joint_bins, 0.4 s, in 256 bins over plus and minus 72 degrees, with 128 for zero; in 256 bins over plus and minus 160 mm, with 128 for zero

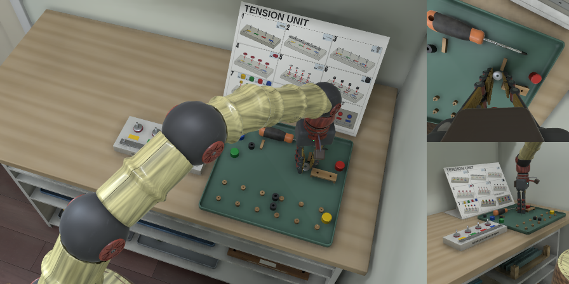R joints 14 37 23 63 0 56 -52, 731 -172 25, 0 0 -100, 62 -78 0, 24. Torso joints 141. Camera 35 -401 1153, 44 35 -83, 60 -80 -3

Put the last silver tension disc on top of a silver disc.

127 124 128 130 128 130 129 44 128
